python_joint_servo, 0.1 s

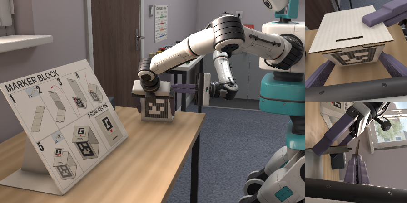R joints 83 -11 -119 98 -23 -82 -140, 463 241 930, 80 59 10, 5 -24 97, 2. L joints -55 119 31 90 -23 52 -89, 496 282 845, 15 -66 -74, -98 -21 -1, 119. Torso joints 261. Base. Camera -16 1528 1244, 38 -89 -26, -92 -39 0
right.servo_j([1.444, -0.195, -2.074, 1.715, -0.396, -1.425, -2.447])
right.gripper.move(0.002)
left.servo_j([-0.961, 2.079, 0.543, 1.562, -0.404, 0.910, -1.561])
left.gripper.move(0.119)
torso.move(0.261)
base.move(0.000, 0.000, 0.000)

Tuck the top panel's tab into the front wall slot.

right.servo_j([1.451, -0.200, -2.081, 1.711, -0.388, -1.427, -2.451])
right.gripper.move(0.000)
left.servo_j([-0.957, 2.078, 0.540, 1.567, -0.409, 0.905, -1.557])
left.gripper.move(0.110)
